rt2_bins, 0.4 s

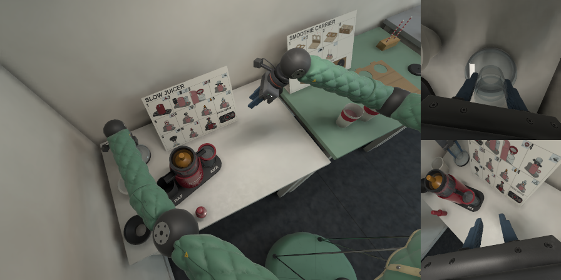R 778 -62 330, 33 38 -86, 64 -76 -10, 34. L 1046 415 59, 0 0 -100, 94 -35 0, 53. Base. Camera 454 347 972, 40 -25 -88, -61 -79 -5

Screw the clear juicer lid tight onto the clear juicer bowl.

0 128 128 128 128 128 128 176 123 125 163 128 129 153 155 128 128 128
